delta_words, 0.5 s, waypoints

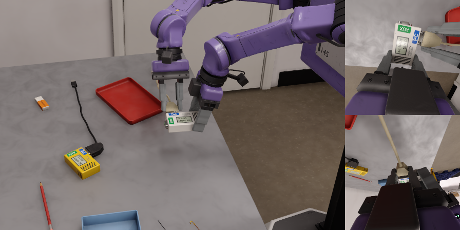R 18 896 1242, 6 86 -50, 99 0 13, 32. L 83 903 1194, -26 97 -4, -15 0 99, 54. Camera 1012, 1 60 80, 100 -2 0

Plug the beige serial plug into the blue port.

R right 1 near 4 tipaway 0 close 10 L left 1 up 1 away 4 tipaway 1 cw 2 close 10
